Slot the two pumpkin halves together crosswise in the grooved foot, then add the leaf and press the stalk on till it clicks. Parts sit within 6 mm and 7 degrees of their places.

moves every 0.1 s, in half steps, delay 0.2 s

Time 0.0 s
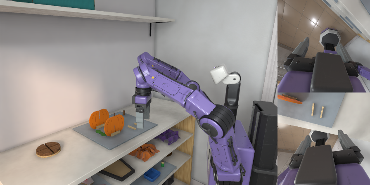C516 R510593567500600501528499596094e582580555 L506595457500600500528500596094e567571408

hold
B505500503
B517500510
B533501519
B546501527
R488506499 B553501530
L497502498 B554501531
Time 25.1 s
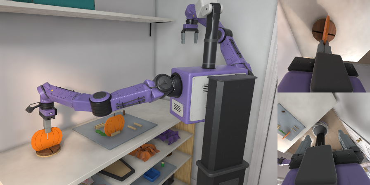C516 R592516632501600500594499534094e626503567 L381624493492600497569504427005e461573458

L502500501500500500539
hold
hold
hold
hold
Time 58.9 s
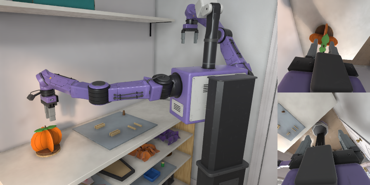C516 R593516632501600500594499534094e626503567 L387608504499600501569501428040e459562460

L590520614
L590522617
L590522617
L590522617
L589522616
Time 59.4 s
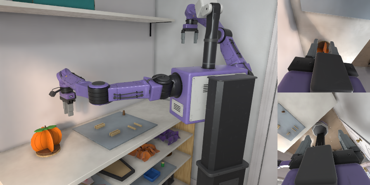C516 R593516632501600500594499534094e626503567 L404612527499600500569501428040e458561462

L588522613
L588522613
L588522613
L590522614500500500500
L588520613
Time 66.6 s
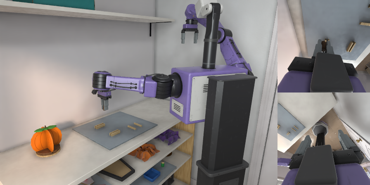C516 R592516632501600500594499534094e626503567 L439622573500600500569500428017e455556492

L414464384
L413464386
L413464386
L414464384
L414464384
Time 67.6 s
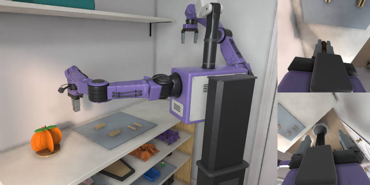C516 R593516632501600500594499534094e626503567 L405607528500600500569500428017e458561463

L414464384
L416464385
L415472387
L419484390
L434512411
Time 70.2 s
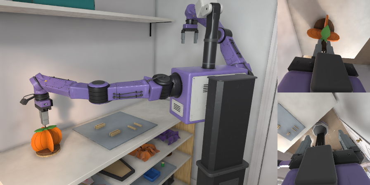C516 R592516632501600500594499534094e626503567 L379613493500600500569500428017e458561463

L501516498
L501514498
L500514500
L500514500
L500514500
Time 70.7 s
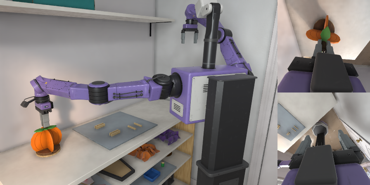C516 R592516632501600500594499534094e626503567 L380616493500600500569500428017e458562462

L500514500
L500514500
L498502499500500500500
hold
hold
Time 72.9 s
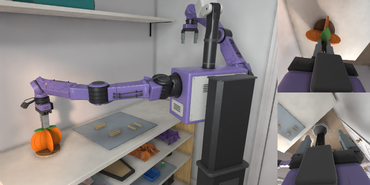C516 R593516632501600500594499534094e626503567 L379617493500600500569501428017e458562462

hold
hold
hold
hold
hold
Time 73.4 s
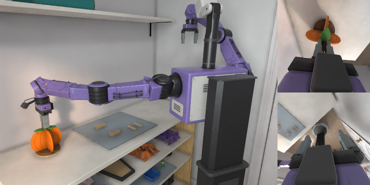C516 R593516632501600500594499534094e626503567 L379617493500600501569501428017e458562462

L500500500500500500533
hold
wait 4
L503484500
L501464498
L500438500
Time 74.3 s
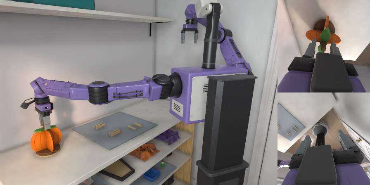C516 R593516632501600500594499534094e626503567 L379617493500600500569501428050e458562462

L500416500
L502410501
L502414501
L502436501498500499500
L500456500
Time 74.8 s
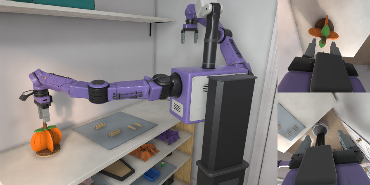C516 R593516632501600500594499534094e626503567 L379603493499600501569501428050e457560464

L500474500
hold
L501492498
hold
L500498500
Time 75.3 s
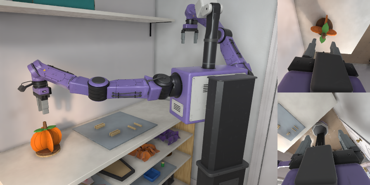C516 R592516632501600500594499534094e626503567 L379596493500600500569500428050e457558466

hold
hold
hold
hold
hold
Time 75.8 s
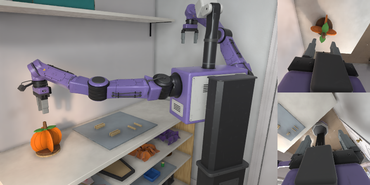C516 R592516632501600500594499534094e626503567 L379596493500600500569500428050e457558466

hold
hold
hold
hold
hold
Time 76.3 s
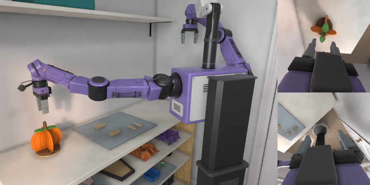C516 R592516632501600500594499534094e626503567 L379596493500600500569500428050e457558466

done
